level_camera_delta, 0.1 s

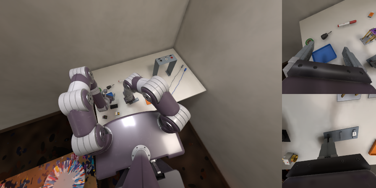R -108 917 354, 0 100 0, 89 0 45, 4. L -302 784 391, -13 61 78, 94 33 -11, 94. Camera 942, 0 90 44, 100 0 0

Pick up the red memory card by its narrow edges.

R501500501500500500503 L500500500
